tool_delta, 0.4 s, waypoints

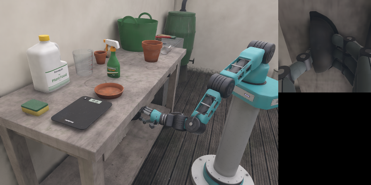R 18 593 889, -92 7 40, -7 -100 1, 17, tips 0 -17 121, 19 16 123, 0 15 123, -19 15 123. Camera 1361, 1 46 89, 100 -3 0

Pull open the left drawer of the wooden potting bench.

R500495415504500500485t500524488i500486494m500485495r500486494
